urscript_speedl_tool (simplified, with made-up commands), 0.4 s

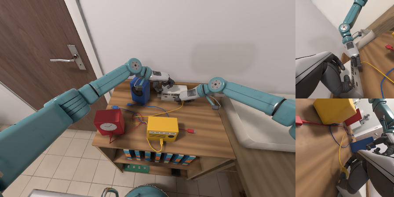R 202 515 430, 1 92 39, -100 -1 4, 6, tips 18 32 106, 19 61 108, 6 45 63. L 96 434 446, 34 94 6, -93 34 -16, 10, tips 17 -29 106, 18 -65 108, 6 -43 74. Base. Head 6 49. Camera 543, 0 75 66, 100 0 0

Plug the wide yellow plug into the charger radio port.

right: speedl(in_tool([-0.003, 0.000, 0.001, 0.00, 0.00, 0.00]), a=5)
right: rq_move(255)
right: set_thumb([0.001, 0.016, -0.008])
right: set_index([0.002, -0.015, -0.012])
right: set_middle([0.000, 0.000, 0.000])
left: speedl(in_tool([0.000, 0.000, 0.000, 0.00, 0.00, 0.00]), a=5)
left: rq_move(229)
left: set_thumb([0.000, 0.000, 0.000])
left: set_index([0.000, 0.000, 0.000])
left: set_middle([0.000, 0.000, 0.000])
set_base([0.000, 0.000, 0.000])
set_head([0.00, 0.00])
